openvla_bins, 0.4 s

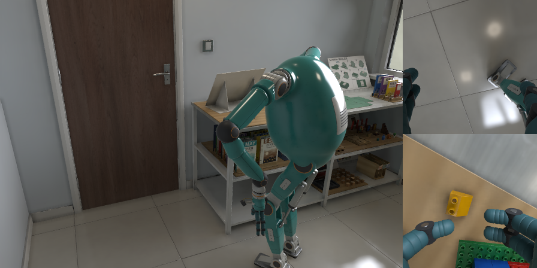R 675 -281 2422, 2 93 37, 81 20 -56, 33, tips 0 -27 130, 12 24 131, -12 23 131. L 262 419 1512, 0 92 39, -8 -38 92, 126, tips 0 75 145, 12 -74 147, -12 -74 147. Base. Camera 1480, 0 -93 -38

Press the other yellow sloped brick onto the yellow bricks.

127 129 139 128 158 141 86 128 128 128 128 128 128 128 128 128 128 128 128 128 128 128 255 128 128 128 128 128 128 128 128 128 128 128 128
